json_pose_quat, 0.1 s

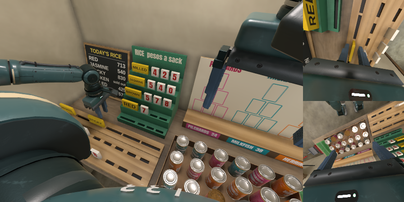R 288 3 471, 0 0 -100, 0 100 0, 110. L 332 484 140, 1 1 -100, -99 -17 -1, 28. Base. Head 34 43. Camera 98 47 623, 60 41 -68, 56 -83 0
{"right": {"position": [0.288, 0.003, 0.471], "rotation": [0.000, 0.000, -1.000, 0.000], "gripper": 0.110}, "left": {"position": [0.332, 0.484, 0.140], "rotation": [0.004, -0.764, 0.646, -0.001], "gripper": 0.028}, "base": [0.000, 0.000, 0.000], "head": [0.599, 0.749]}

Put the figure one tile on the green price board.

{"left": {"position": [0.296, 0.515, 0.129], "rotation": [0.003, -0.764, 0.645, -0.001]}, "head": [0.598, 0.748]}
